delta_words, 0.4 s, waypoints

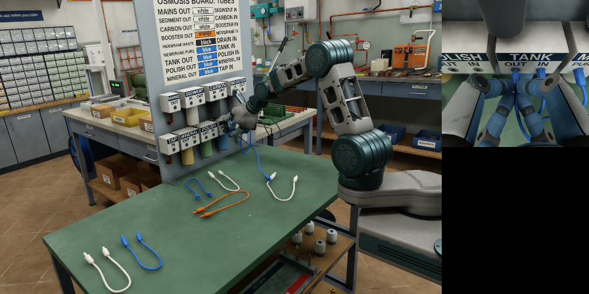R 11 388 1248, -52 68 52, 84 52 16, 9, tips 0 -15 157, 15 0 157, 0 12 160, -12 0 160. Base. Camera 538, -3 34 94, 100 8 0

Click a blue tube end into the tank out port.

R left 4 up 2 away 2 tipaway 0 close 9t500505498i492500496m500490493r512500494 B500500500
